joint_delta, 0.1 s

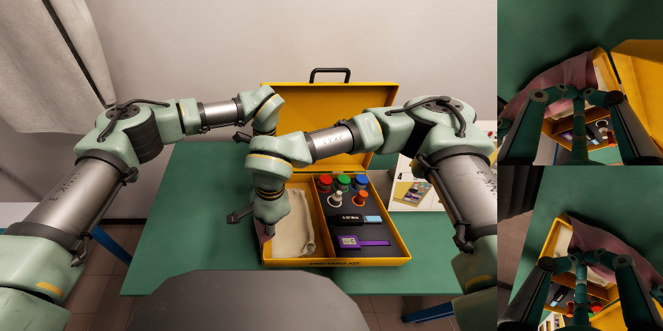R joints 91 20 -98 124 -127 105 -109, 363 -54 132, 1 -7 -100, 100 1 1, 4, tips 0 -2 144, 10 9 143, -11 9 143. L joints 87 4 -92 74 -122 101 39, 533 -52 132, -1 -6 -100, 100 1 -1, 1, tips 0 4 145, 8 -7 141, -9 -7 144. Torso joints 401. Base. Head 0 46. Camera 108 -1 617, 69 0 -72, 0 -100 0

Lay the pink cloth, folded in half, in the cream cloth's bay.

R497538457519478495486505t500517489i480485485m519487487 L468456512445497463503510t500480487i486511489m524516482 B500500500 E500500
